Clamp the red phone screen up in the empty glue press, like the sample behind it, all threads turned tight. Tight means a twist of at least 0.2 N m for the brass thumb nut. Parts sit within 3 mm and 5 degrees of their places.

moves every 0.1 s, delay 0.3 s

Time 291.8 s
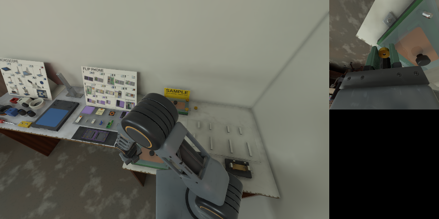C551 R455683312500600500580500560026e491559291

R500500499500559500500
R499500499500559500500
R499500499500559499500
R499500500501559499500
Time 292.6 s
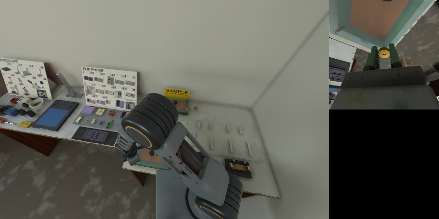C551 R456684312501600500542500409026e491559291

R499500500501559500500
R499500501501559500500
R499500501501559500500
R499500501501558500500
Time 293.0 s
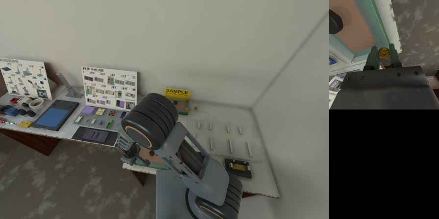C551 R456684311501600500454500411026e491559291

R499499501501558500500
R499499501501559500500
R500500501501559500500
R500500501501558500500
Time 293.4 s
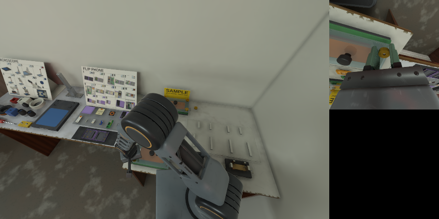C550 R455684311500600500402500480026e491560291

R500500501500559500500
R500500501500559500500
R500500501501559500500
R500500501501559499500
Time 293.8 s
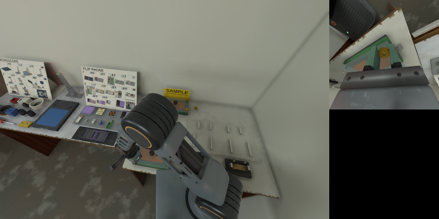C550 R455684311500600500423500564026e491560291

R500500500501555499510
R500499500500534500506
R500499500500512500500
hold
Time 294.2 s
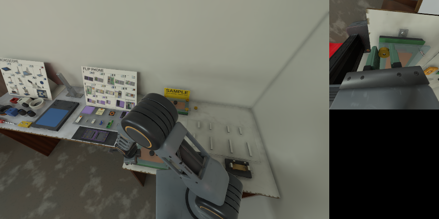C550 R455684312500600500502500600026e491560291

hold
hold
hold
hold
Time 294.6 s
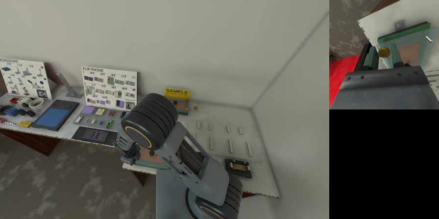C551 R455684312500600500533500595032e491560291

R501500500500475501500
R501500500500450501500
R500500500500442500500
R499500500500441500500
R500500500499441500500
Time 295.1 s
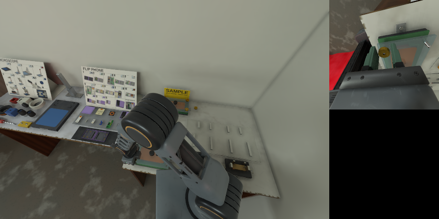C551 R455684312500600500507500600032e491559291

R501500500499442500500
R500500500500442500500
R500500500500441500500
R500500500499441500500
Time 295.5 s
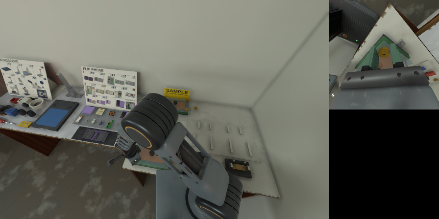C551 R455684312500600500426500567032e491559291

R500500501499441500500
R500500500499442501500
R501500500500442501500
R501500500500441500500
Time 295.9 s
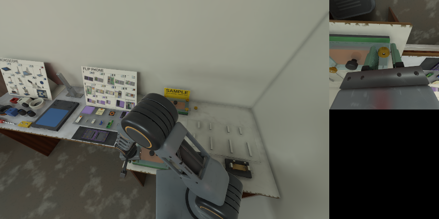C551 R455684312500600500401500484032e491560291

R500500500500441500500
R499500500500441500500
R500500500500441500500
R500500500499441500500
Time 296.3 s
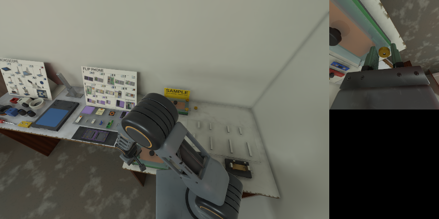C551 R455684312500600500451500413032e491559291

R500500500499442500500
R500500500500442500500
R501500500500442501500
R501500500499441501500
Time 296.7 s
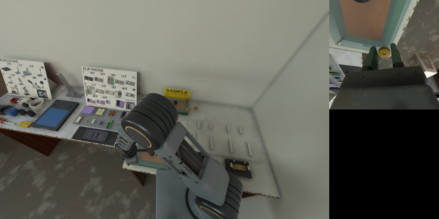C551 R455684312500600500537500407032e491560291

R500499500500441500500
R500500500500441500500
R500500500500442500500
R500500500500441500500
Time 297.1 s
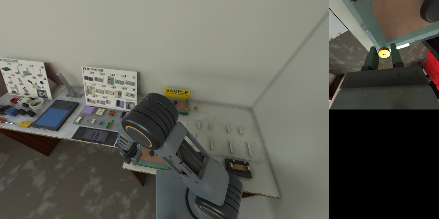C551 R455684312500600500596500471032e491560291

R500500500499445500488
R500500500499466500500
hold
hold
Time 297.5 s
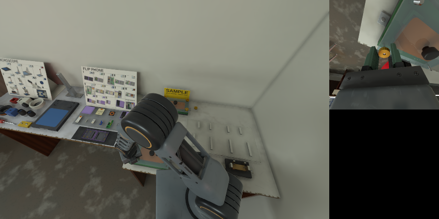C551 R455684312500600500583500556032e491560291

hold
hold
hold
hold
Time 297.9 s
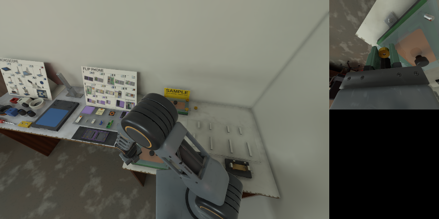C551 R455684312500600500570500571026e491560291

R500500500500525500500
R500500500501550500500
R500500500501558500500
R500500500500558500500
R500500500500558500500
R500500500500559500500
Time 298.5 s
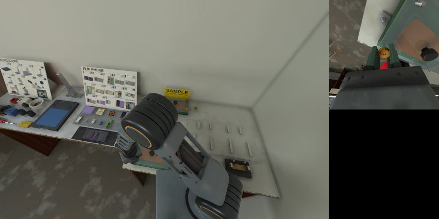C551 R455684312500600500592500540026e491560291

R500500500500559499500
R499500500500559499500
R499500500501559500500
R499500500501558500500
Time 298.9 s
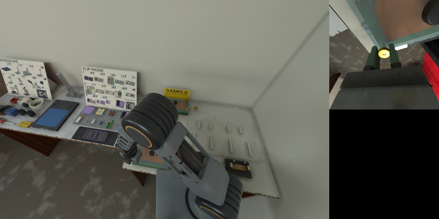C551 R455684312500600500589500454026e491559291

R499500500500558500500
R499500500500559500500
R499500500500559500500
R499500500500559500500
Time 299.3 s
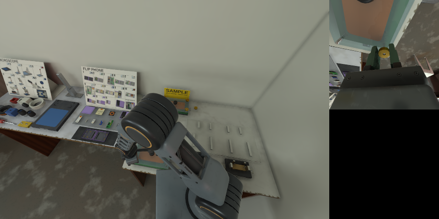C551 R455684312500600500520500402026e491560291

R499500501501559500500
R499500501501559499500
R499500501500559500500
R499500501500558500500
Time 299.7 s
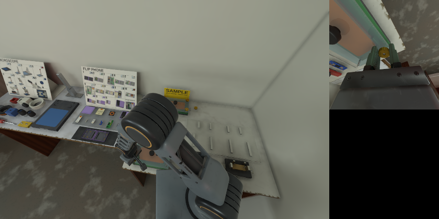C551 R455684311500600500436500423026e491560291

R500500501501559500500
R500500501501559500500
R500500500500559500500
R500500500500559500500
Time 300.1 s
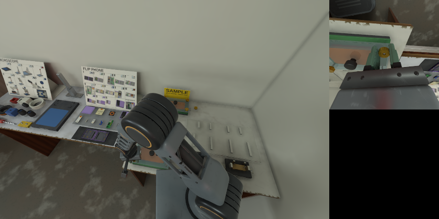C550 R455684312500600500400500502025e491560291

R500500500501558499500
R500500500501559499500
R500500500500559500500
R500500500500554500510
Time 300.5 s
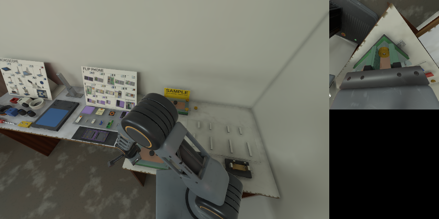C551 R455684312500600500440500580025e491560291

R500500500500534500507
hold
hold
hold
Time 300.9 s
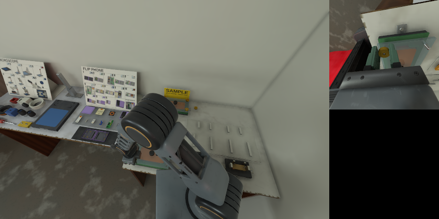C551 R455684312500600500522500598025e491560291

hold
hold
hold
R500500500500475500500
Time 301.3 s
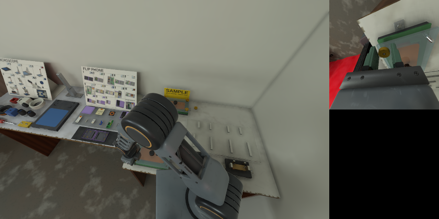C551 R455684312500600500532500595032e491560291

R500500500500451500500
R500500500500442500500
R500500500500441500500
R500500500499442501500
R500500500499441501500
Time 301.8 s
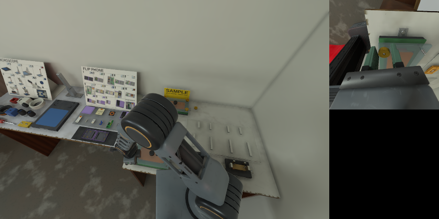C551 R455684312500600500485500599032e491560291

R501500501500441500500
R500500500500441500500
R500500500499442500500
R500500500499442500500
